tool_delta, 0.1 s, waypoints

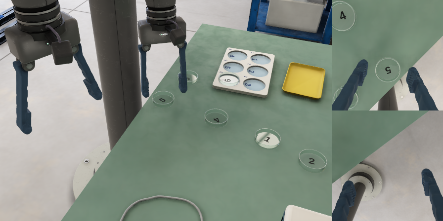R -186 392 485, 0 100 0, -75 0 -67, 124. L -6 490 683, 3 99 -13, -98 0 -19, 75. Camera 535, 0 64 77, 100 0 0

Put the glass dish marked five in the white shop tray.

R500500500 L499501508499501500495
